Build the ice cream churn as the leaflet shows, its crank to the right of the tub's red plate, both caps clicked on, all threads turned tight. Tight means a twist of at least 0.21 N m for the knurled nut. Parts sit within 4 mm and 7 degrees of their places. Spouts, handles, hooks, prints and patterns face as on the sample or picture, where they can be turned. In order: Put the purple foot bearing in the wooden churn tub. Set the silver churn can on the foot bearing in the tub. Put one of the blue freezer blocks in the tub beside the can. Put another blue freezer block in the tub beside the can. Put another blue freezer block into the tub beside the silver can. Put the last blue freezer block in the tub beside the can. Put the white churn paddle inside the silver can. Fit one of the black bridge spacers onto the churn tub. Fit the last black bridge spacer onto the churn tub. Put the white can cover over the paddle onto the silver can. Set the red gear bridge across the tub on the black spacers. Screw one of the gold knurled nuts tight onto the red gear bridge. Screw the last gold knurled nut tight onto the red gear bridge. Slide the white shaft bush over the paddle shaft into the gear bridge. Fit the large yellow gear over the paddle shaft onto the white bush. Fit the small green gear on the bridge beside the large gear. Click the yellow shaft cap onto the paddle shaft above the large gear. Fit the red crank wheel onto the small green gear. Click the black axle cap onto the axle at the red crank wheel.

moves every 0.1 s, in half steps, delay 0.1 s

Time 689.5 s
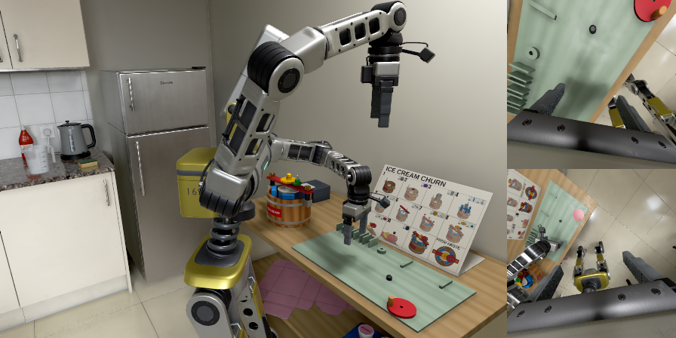C518 R570540450500600500482500402110e509509419 L582649511499600500432500427094e563595581

L538528409
L539528407
L538528409498502500500
L538530409
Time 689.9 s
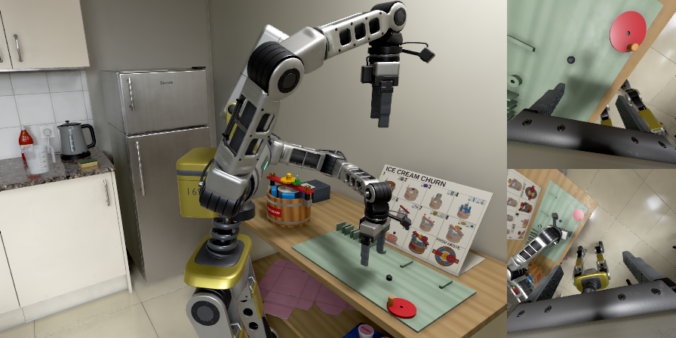C518 R570540450500600500482500402110e509509419 L590656491500600501431500427094e570599560

L538530411
L538530415
L533530429498502498500
L525530446
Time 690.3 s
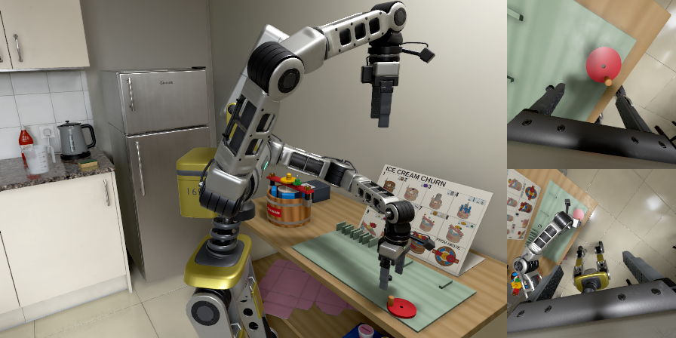C518 R570540450500600500482500402110e509509419 L598663471499600501431500428094e570600537

L515526469
L507518487
L504510496
hold
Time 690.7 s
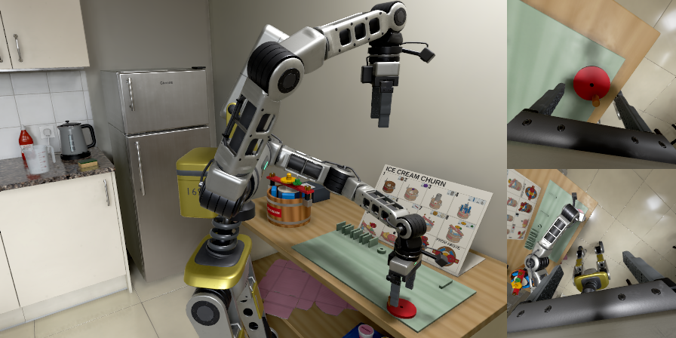C518 R570540450500600500482500402110e509509419 L601668463500600500430500428094e567601525

hold
hold
L500504500
L500512500
L500522500
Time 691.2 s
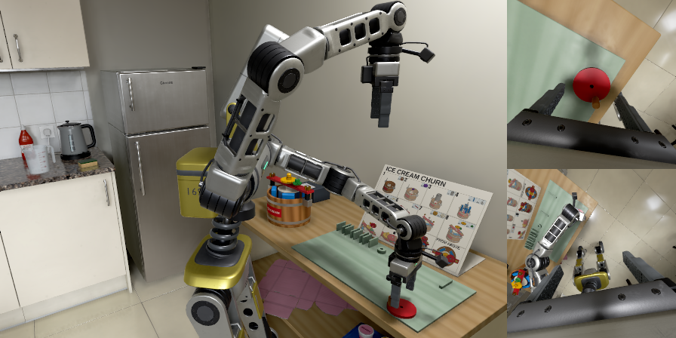C518 R570540450500600500482500402110e509509419 L602669463500600500430500428094e567602525

L500528500
L500530502
L500530502
L500524500
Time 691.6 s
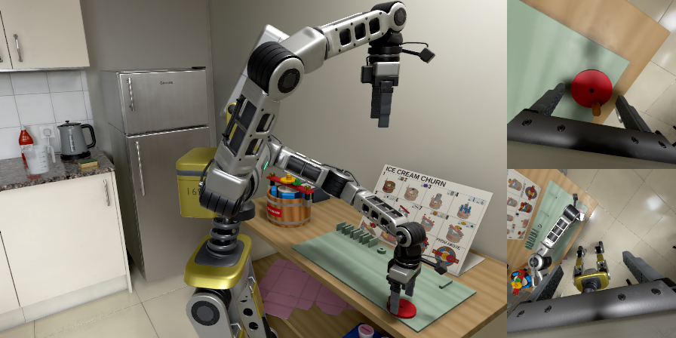C518 R570540450500600500482500402110e509509419 L602675463500600500430500428094e566604524

L500514500
hold
L500502500
L500500500500500500460
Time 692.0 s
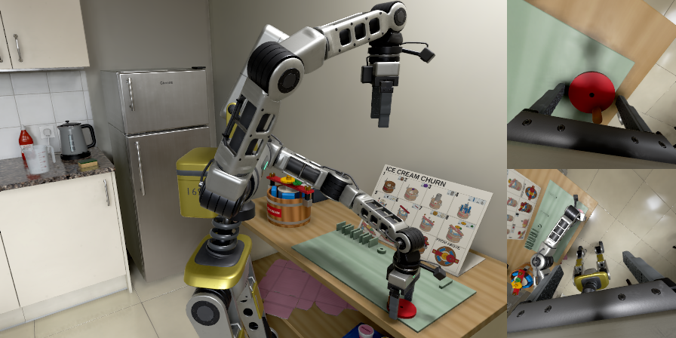C518 R570540450500600500482500402110e509509419 L601678463500600500430500429094e565606523

L500500500500500500460
L500500500500500500460
L500500500500500500490
L500500500500500500490
L500500500500500500490
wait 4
L500490500
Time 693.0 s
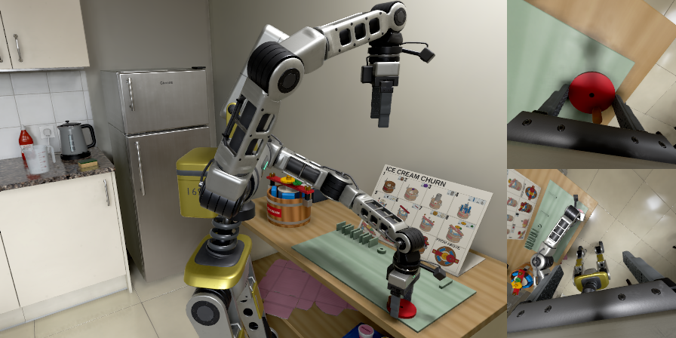C518 R570540450500600500482500402110e509509419 L601678463500600500430500429079e565606523

L500476502
L497460512500494500500
L490450521500488500500
L484452541500482500500
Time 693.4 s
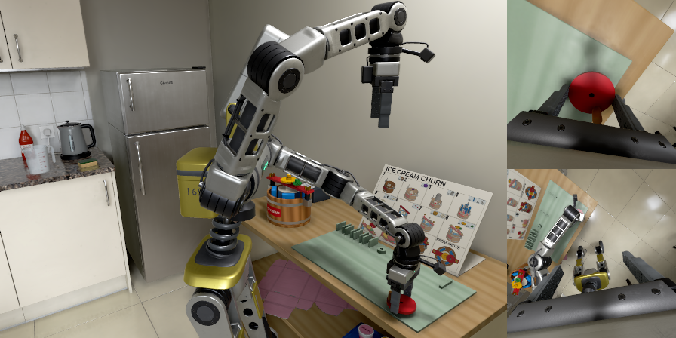C518 R570540450500600500482500402110e509509419 L601673464500600500431500427079e567604526

L479456556500474500500
L474464568500468502500
L471472574502464502500
L469474576502464502500
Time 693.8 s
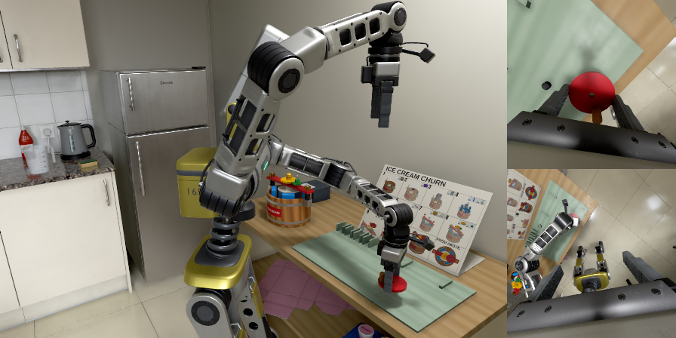C518 R570540450500600500482500402110e509509419 L597664475501600499446500416079e570602543

L469474576500464502500
L469474576500464502500
L471474576500464500500
L471474576502464500500
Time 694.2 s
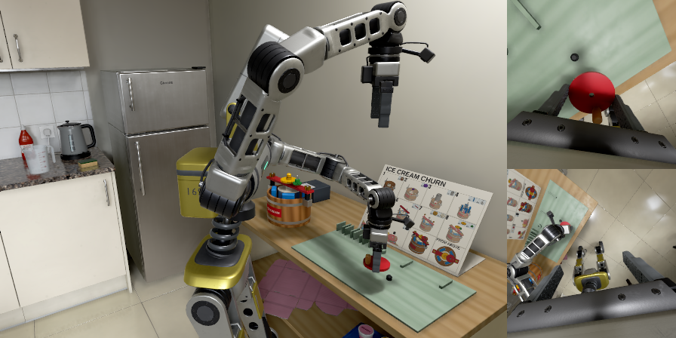C518 R570540450500600500482500402110e509509419 L590658492500600500471500404079e568601561

L469474576502464502500
L469474574500464502500
L471474576500464502500
L471474576500464500500
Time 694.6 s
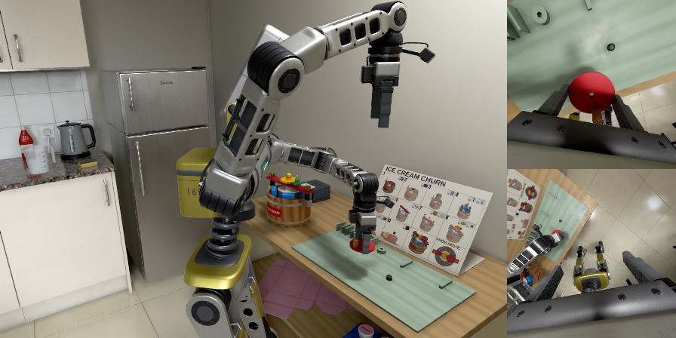C518 R570540450500600500482500402110e509509419 L584652509500600500499500400079e563599578

L471474574500464500500
L471474574502464502500
L469472576502464502500
L471472576500464500500
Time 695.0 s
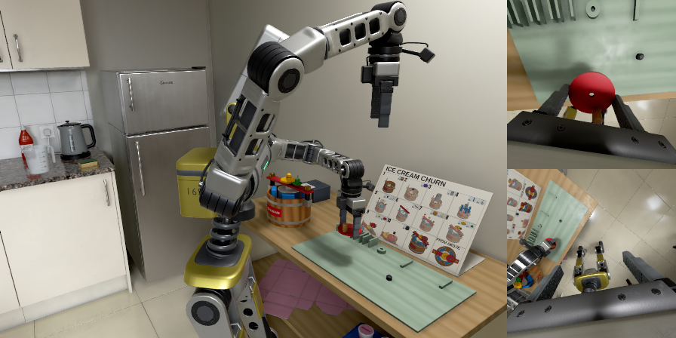C518 R570540450500600500482500402110e509509419 L577646526500600500527500404079e553595594

L471474574500464500500
L471474574500464502500
L471474574500466500500
L471472576500466500500
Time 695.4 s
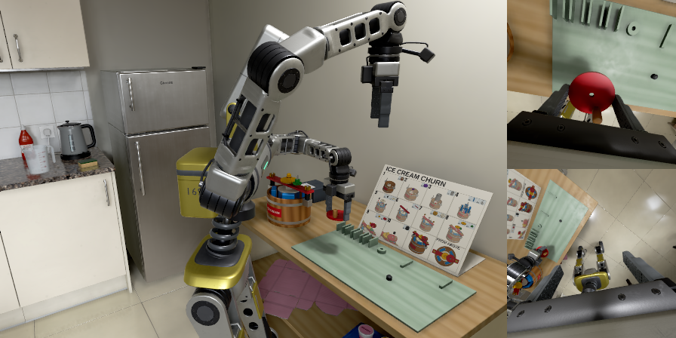C518 R570540450500600500482500402110e509509419 L570639545500600500556500417079e534585611

L471472576502464500500
L471474574502464502500
L469474574500464502500
L469472576500464500500
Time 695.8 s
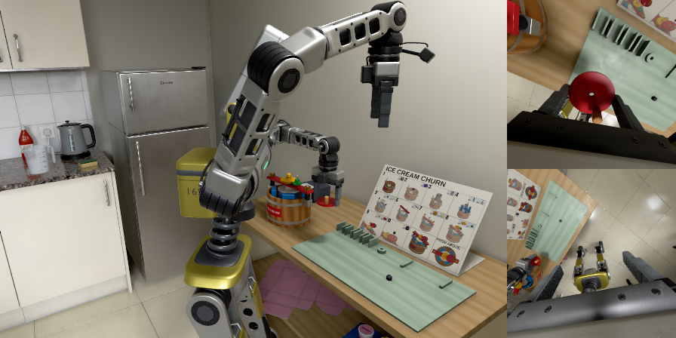C518 R570540450500600500482500402110e509509419 L564634559500600500574500432079e520577617

L471472576500464500500
L471472574500464500500e409466502
L471474574500464500500
L471474576502464500500
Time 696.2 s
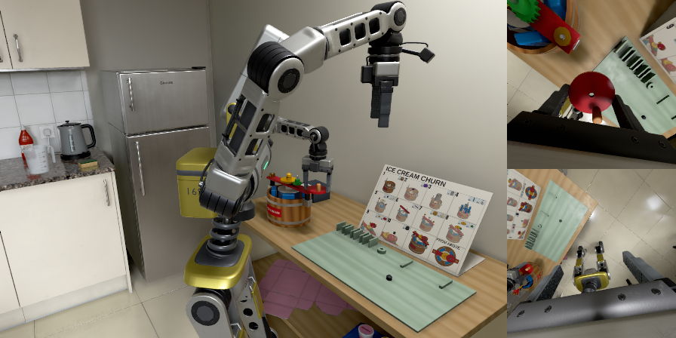C518 R570540450500600500482500402110e509509419 L558628576500600500590500456079e499567619

L471472576502466500500
L471474574500466500500
L471476576500464500500
L471482574500464502500e451490484
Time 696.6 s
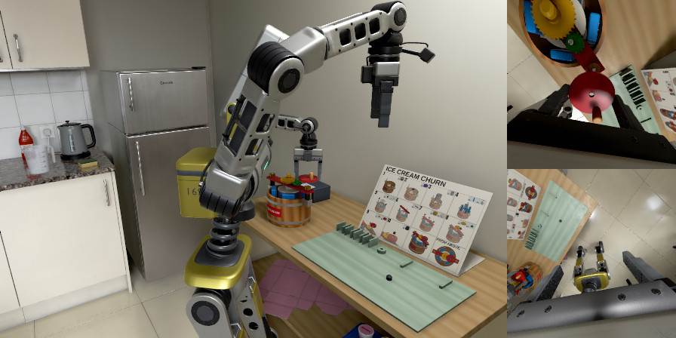C518 R570540450500600500482500402110e509509419 L551622593500600500598499482079e483561616

L472488570500466502500e461492484
L476500560502472500500e471494487
L482510545502480500500
L489514527500488500500
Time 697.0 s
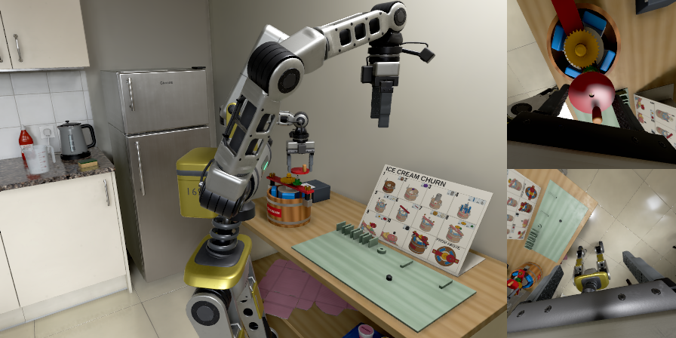C518 R570540450500600500482500402110e509509419 L545620608500600500600500507079e473559612

L497512512500494500500
L500506504
hold
hold
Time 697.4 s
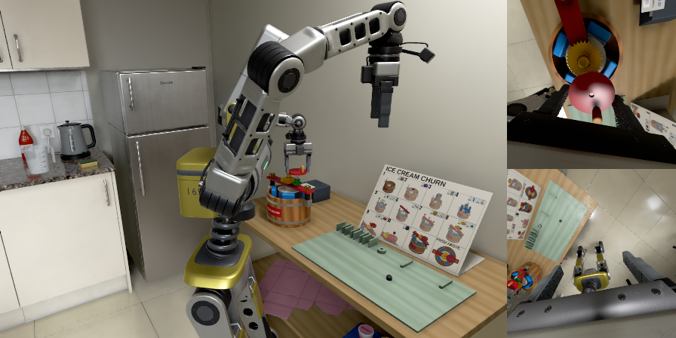C518 R570540450500600500482500402110e509509419 L544622612500600500599500513079e472559612

L500504498
L500508498
L500512498
L500514498
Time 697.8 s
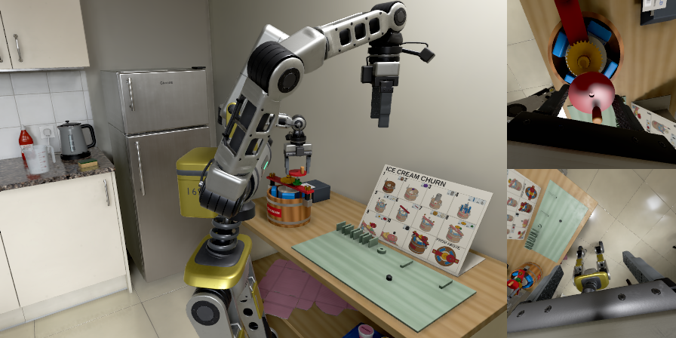C518 R570540450500600500482500402110e509509419 L544624612500600500599500513079e472559612

L500516500
L500518500
L500516500
L500514500
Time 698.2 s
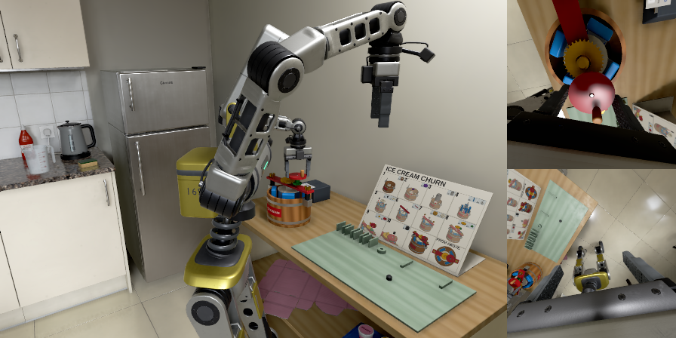C518 R570540450500600500482500402110e509509419 L544627612500600500599500513079e473559612

L500510500
L502506500
L500504500
hold
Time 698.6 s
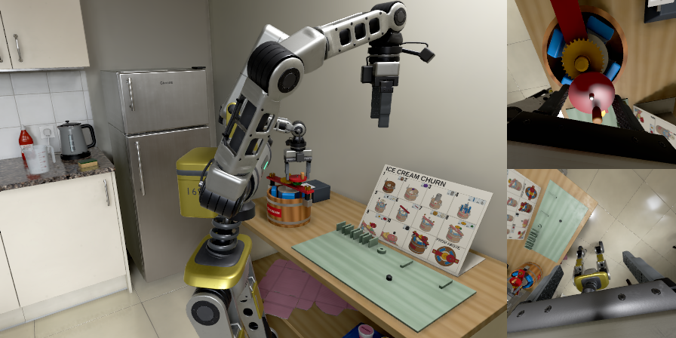C518 R570540450500600500482500402110e509509419 L544630612500600500599500513078e473559612

hold
L500500500500500500514
hold
hold
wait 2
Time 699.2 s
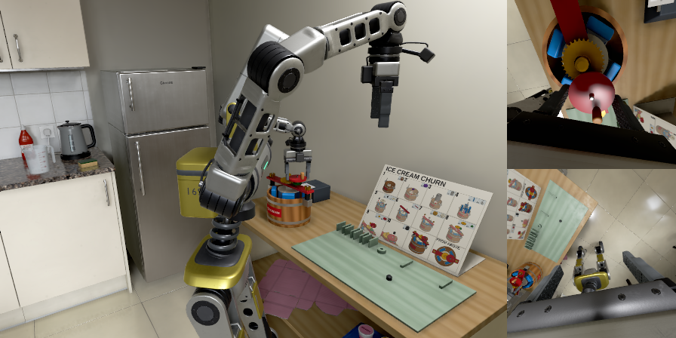C518 R570540450500600500482500402110e509509419 L544630612500600500599500513079e473559612

hold
L500494500
L500484500
L503472494
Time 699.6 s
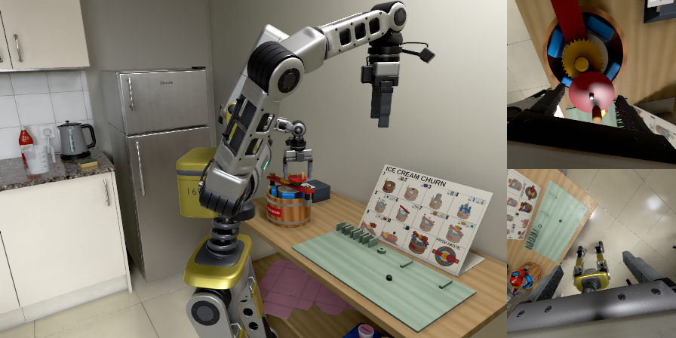C518 R570540450500600500482500402110e509509419 L544629612500600500599500513092e473559612

L509462485e502504502
L519468466
L531484447
L538504431
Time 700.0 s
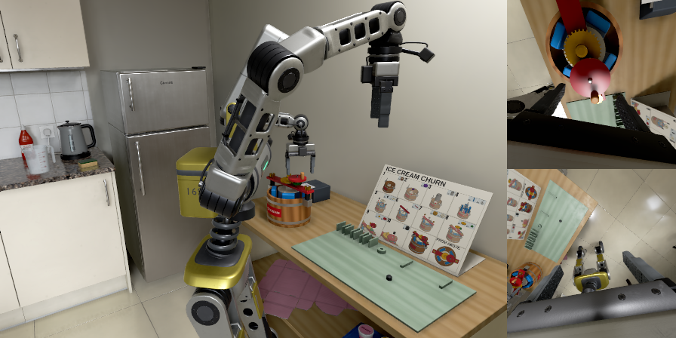C518 R570540450500600500482500402110e509509419 L547622606500600500599500513092e474559613

L546522418
L548532414500502500500
L548536414
L548538414498502500460
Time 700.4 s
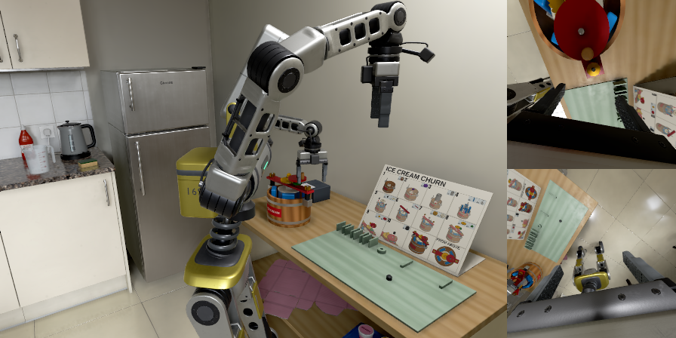C518 R570540450500600500482500402110e509509419 L557627588500600500599500512092e489562617

L548538414498502500460
L548536414500500500460
L548536414500500500480
L548538414
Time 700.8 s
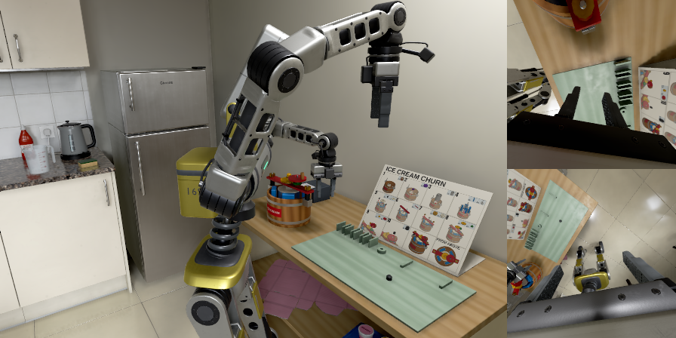C518 R570540450500600500482500402110e509509419 L567635569499600500599501512032e512572618

L548538414500502498500
L548538414e595556452
L548538414e589550444
L548536414e582544439
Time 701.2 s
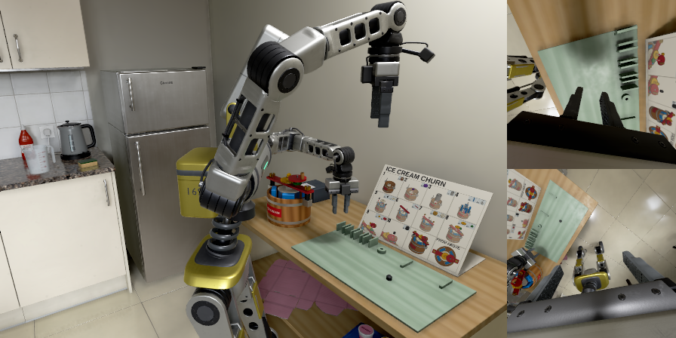C518 R570540450500600500482500402110e509509419 L578644550500600500599500511032e535586610

L548536414500502500500
L548536414
L548538414498502498500
L548538414498502498500
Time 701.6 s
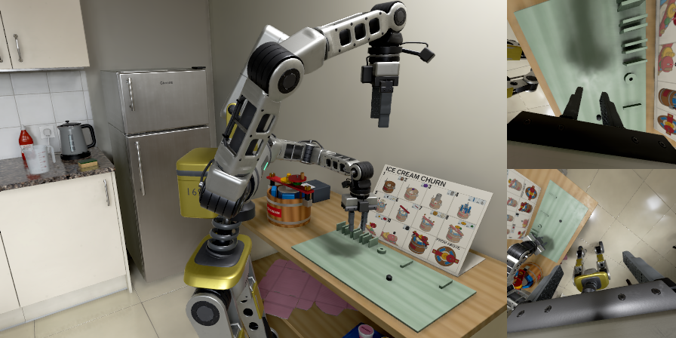C518 R570540450500600500482500402110e509509420 L589652530499600500600500510032e552596595

L548538414
L548536414
L546538416500502500500
L541538425
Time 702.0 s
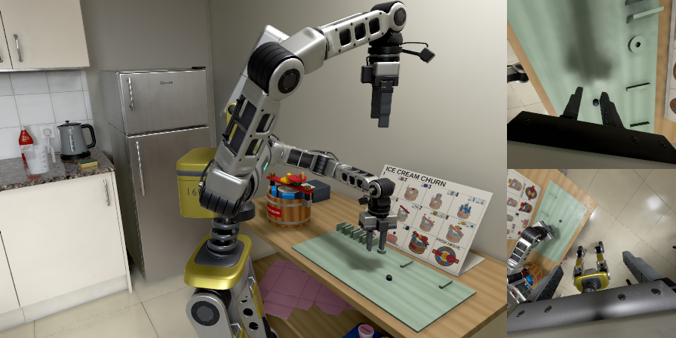C518 R570540450500600500482500402110e509509420 L599661511500600500600500509032e563603576

L533538441
L524534460
L512524479
L507514493
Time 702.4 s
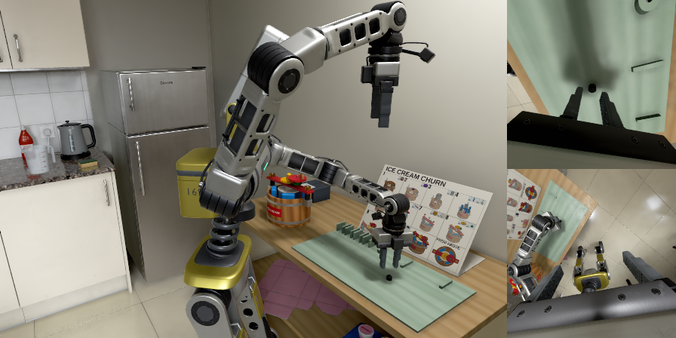C518 R570540450500600500482500402110e509509420 L605668499499600500600501508032e567606560

L502506498
hold
hold
hold
L500504500
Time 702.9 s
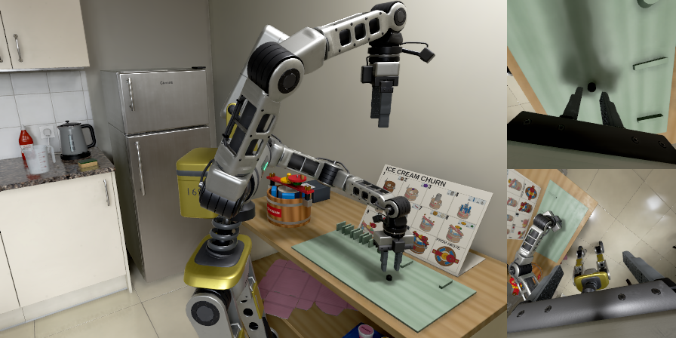C518 R570540450500600500482500402110e509509420 L606670499500600500600500508032e567607558

L500510500
L500518498
L502526498
L500530498
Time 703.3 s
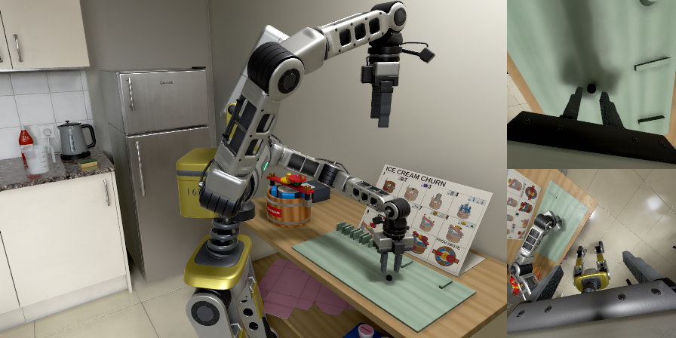C518 R570540450500600500482500402110e509509420 L606672498500600500600500508032e566608558

L500528500
L500520500
L500512498
L500506498
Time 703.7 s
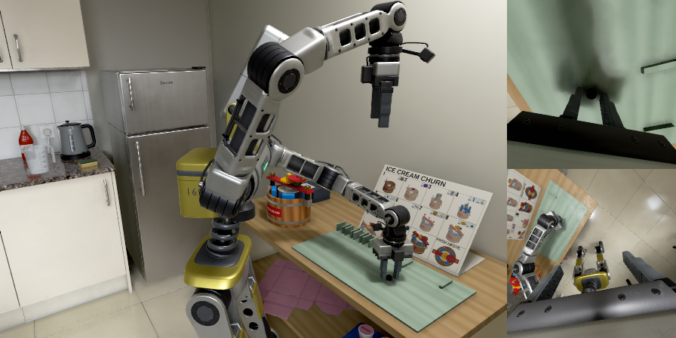C518 R570540450500600500482500402110e509509420 L606678498500600500600500508032e566610556

hold
hold
L500500500500500500468
hold
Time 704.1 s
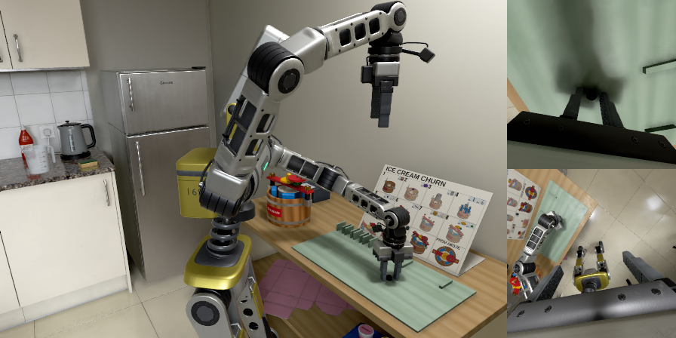C518 R570540450500600500482500402110e509509420 L606678498500600500600500508032e566610556

hold
hold
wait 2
L500490500
L498476502
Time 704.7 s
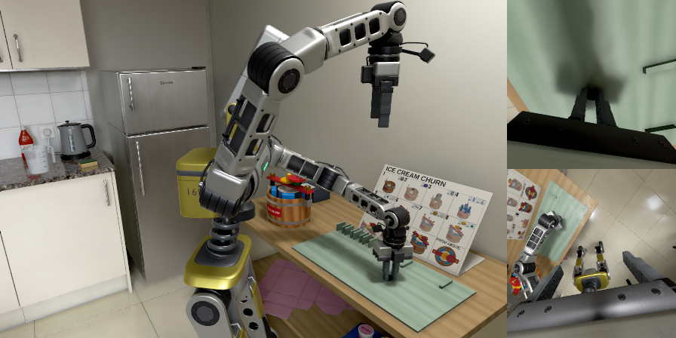C518 R570540450500600500482500402110e509509420 L606678498500600500600500508017e566610556

L495460512
L488448525
L476444544500500500500
L466444561
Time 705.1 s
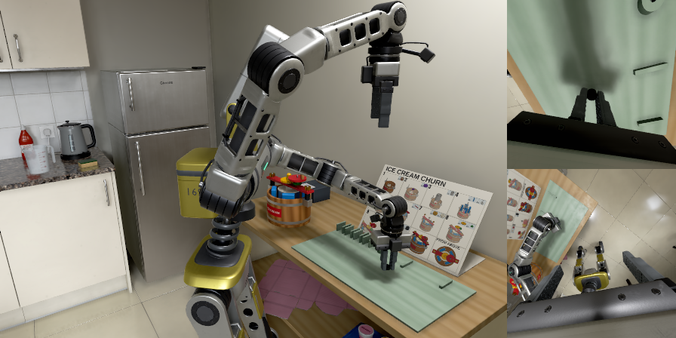C518 R570540450500600500482500402110e509509420 L604669502500600500600500508017e566607561

L459450573
L455454580
L454456582
L454458582e458464583
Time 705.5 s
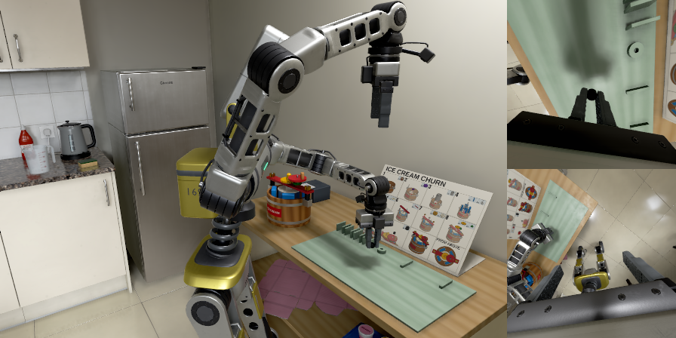C518 R570540450500600500482500402110e509509419 L595657518501600500600499508017e561602579

L454458582
L454458582
L454458582
L454456582
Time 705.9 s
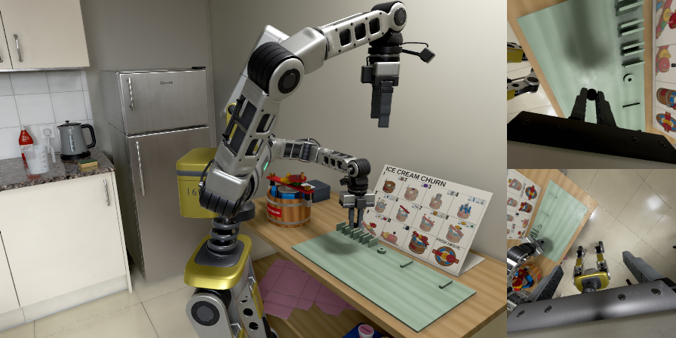C518 R570540450500600500482500402110e509509419 L585648537500600500600500508017e550595597

L454456582
L455456580
L455458580
L456458582
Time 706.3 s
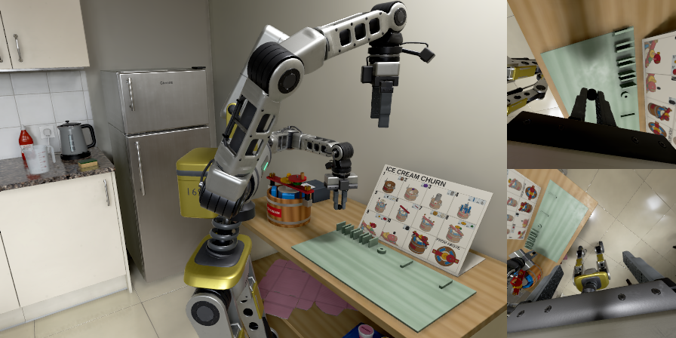C518 R570540450500600500482500402110e509509419 L575638555500600500600500508017e533584611

L456456582
L455456580
L455456580
L454456582
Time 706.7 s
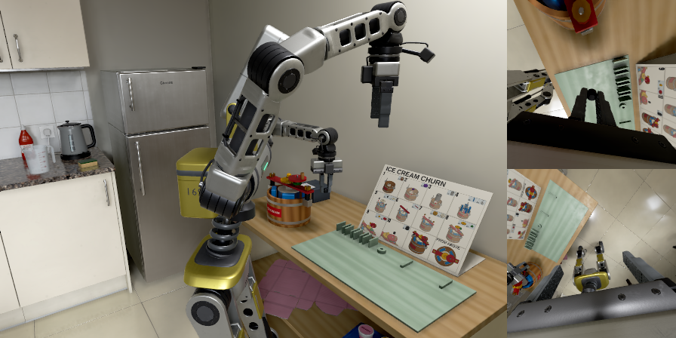C518 R570540450500600500482500402110e509509419 L565628573500600500600500508017e512572618

L456456582e404466495
L456458582
L454464582
L454470582
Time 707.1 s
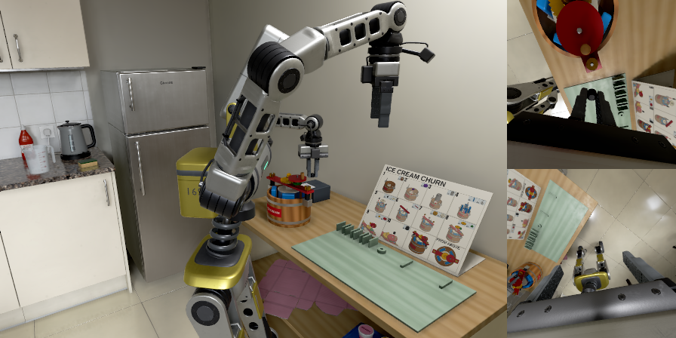C518 R570540450500600500482500402110e509509419 L555619592500600500600500508017e490564618

L457484578
L459502573e445496481
L471518556
L481528534
